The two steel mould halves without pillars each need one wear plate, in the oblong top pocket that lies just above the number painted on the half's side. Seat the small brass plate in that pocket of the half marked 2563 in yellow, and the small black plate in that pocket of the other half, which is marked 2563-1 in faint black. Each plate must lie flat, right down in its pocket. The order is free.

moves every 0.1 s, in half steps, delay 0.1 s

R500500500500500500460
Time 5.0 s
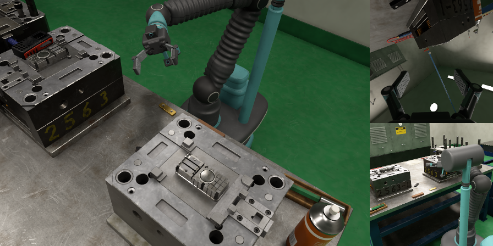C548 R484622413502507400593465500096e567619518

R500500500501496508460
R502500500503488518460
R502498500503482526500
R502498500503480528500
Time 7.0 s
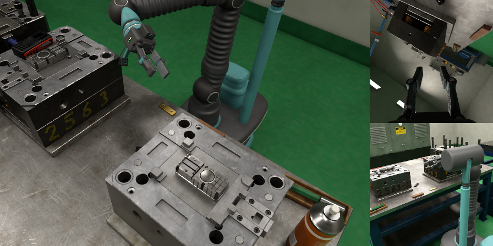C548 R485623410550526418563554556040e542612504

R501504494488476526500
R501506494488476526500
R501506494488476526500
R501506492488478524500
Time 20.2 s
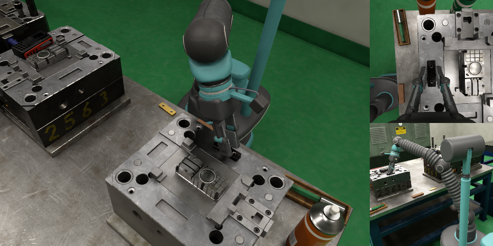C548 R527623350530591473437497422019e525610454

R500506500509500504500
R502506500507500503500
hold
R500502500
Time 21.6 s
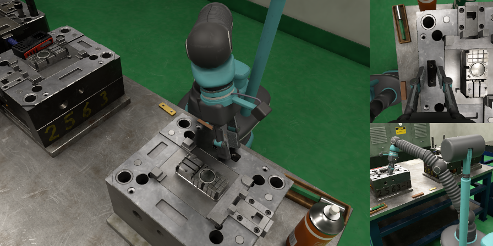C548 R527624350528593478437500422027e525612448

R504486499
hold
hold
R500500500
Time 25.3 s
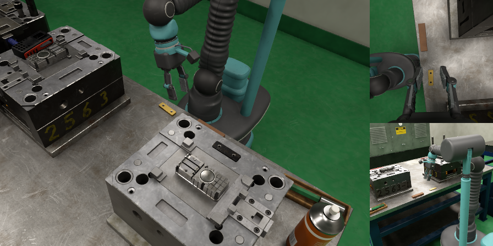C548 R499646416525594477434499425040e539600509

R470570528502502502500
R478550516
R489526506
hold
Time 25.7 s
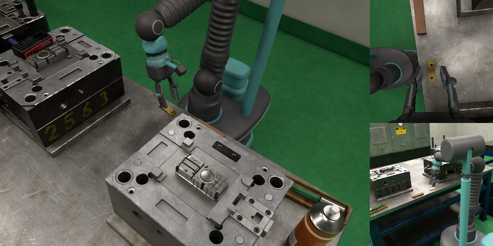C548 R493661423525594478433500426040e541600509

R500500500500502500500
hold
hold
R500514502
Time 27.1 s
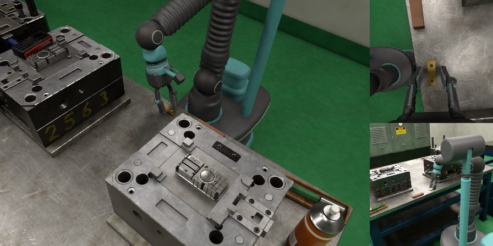C548 R492668423524594477431500427040e541600509

hold
hold
hold
hold
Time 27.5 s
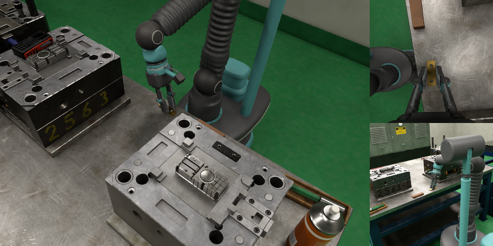C548 R493668423524594477431500427019e541600509

hold
hold
R493480497500512502500
R487462494498524502500
R476448488498532502500
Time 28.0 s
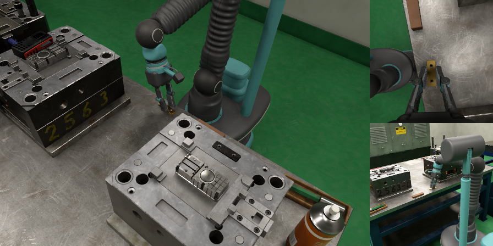C548 R491664423521594475426499433019e542600510

R466444482498536502500
R457442477498540502500
R453444478496540503500
R451448476496540503500
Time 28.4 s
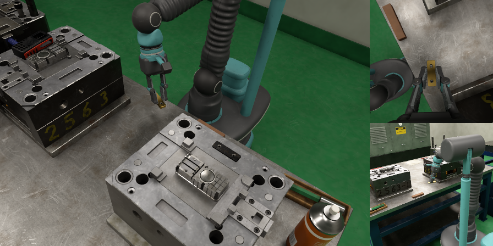C548 R484654419513594470412498453019e541600508

R449448475496538503500
R446450473498538502500
R445450475498540502500
R443452476496540503500
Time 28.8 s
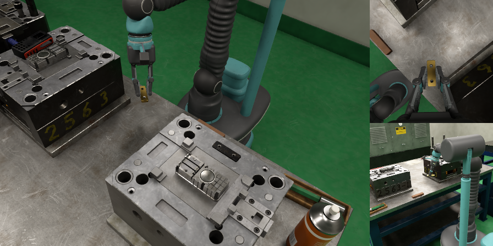C548 R473643414503594466402496480019e538599504

R443452476496540503500
R441454476496540503500
R441456476497538505500
R439456478499538504500
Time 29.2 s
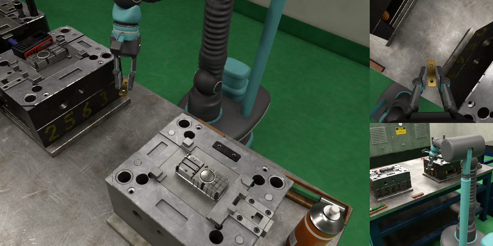C548 R461633409491593465401494509019e532599498

R439458478498540502500
R438458481496540503500
R438460481497540505500
R436460483497540505500
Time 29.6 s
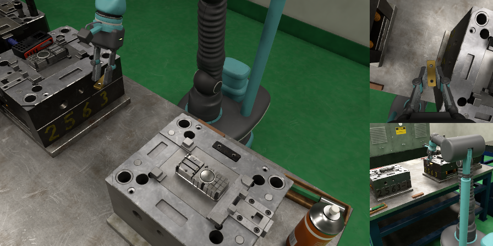C548 R448624404480592468407493537019e524600490

R438464485498538502500
R445468490498532502500
R456476492498526502500
R475486496498516502500
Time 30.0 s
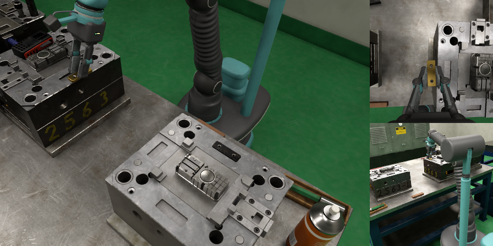C548 R436616401471592473420492560019e515602481

hold
hold
hold
R487508519
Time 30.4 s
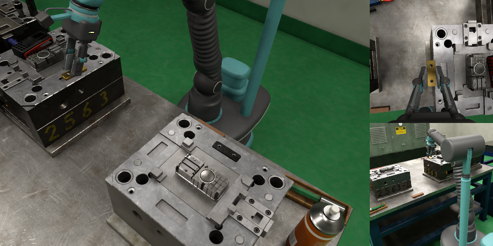C548 R433615401469591474423491563019e513603479

R474516535
R467520541
R469518532
R480518522
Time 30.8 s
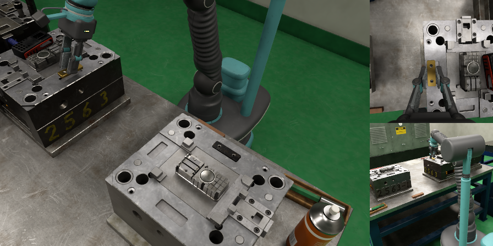C548 R428619407469591474423492563019e513602481

R492518510
R498514502
R500514500
R504510499498500498500
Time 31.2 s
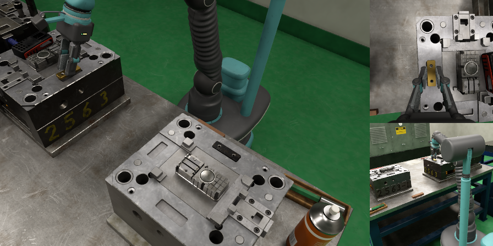C548 R426622409469591474423491563019e514602483

R506506499497500496500
R506504501497500492500
R505504503496498491500
R502504502498500488500
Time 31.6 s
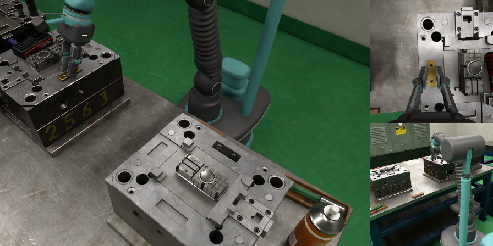C548 R427624410473592472422496563019e514602484

R500506500501500486500
R498506500504500489500
R498502500503500495500
hold
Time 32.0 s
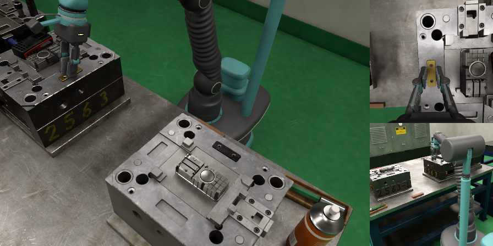C548 R427624410479594473422500563019e510603482

R500502500
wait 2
R500502500500500498510
R500502500500500498508
hold
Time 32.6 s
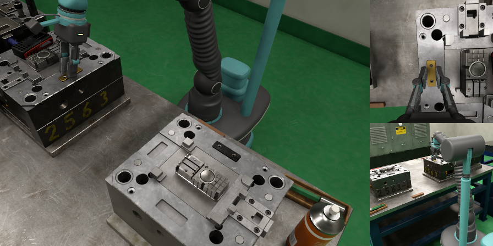C548 R427624410479594473422501563020e510603481

hold
R498498498
R497490496502500502500
R497486496
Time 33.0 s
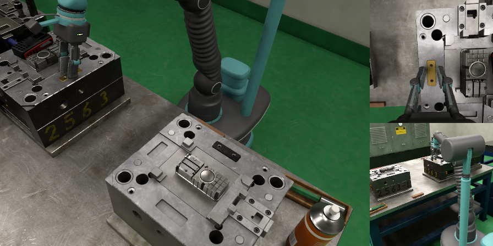C548 R426624410479594474422501563027e510603481

hold
hold
hold
R500500500500500500484
hold
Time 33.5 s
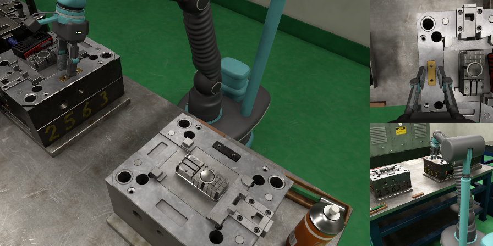C548 R426623409479594474422500563027e509603480

hold
hold
hold
hold
R500504500
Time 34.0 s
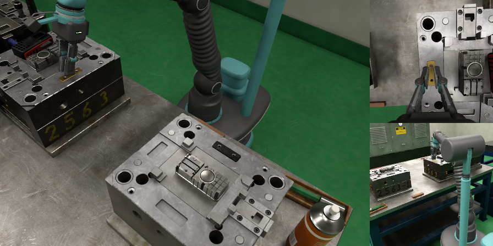C548 R426623409479594474422500563011e509603480

R500508500
R500512500
R500510500
R500506500
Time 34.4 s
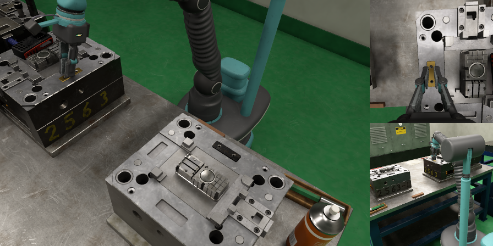C548 R426624409479594474422500563011e509603480

hold
hold
R509492496500500500540
R521478492500500502540
R542464484503500504540
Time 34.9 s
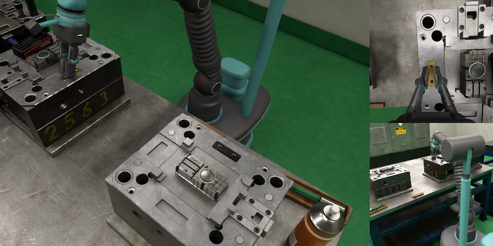C548 R427624409479594474422500563011e510603480

R558458482503500504540
R569460477503500504540
R567462478503500504528
R554468482505500503500
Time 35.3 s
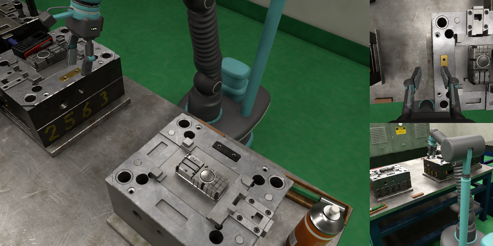C548 R440615405476594476422496563062e515602481

R537474489505500503500
R519486494
hold
hold
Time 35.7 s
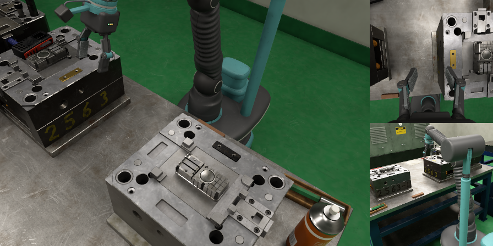C548 R446611402474594478423493563064e517602480

hold
hold
hold
hold
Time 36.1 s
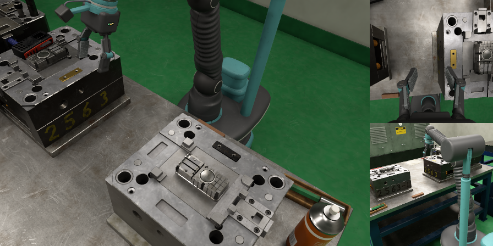C548 R446611403474594478423493563064e516602480

hold
hold
hold
hold
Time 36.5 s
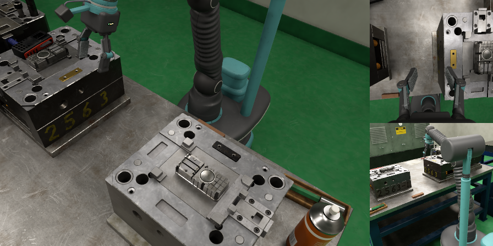C548 R446611403474594478423493563064e516602480

done
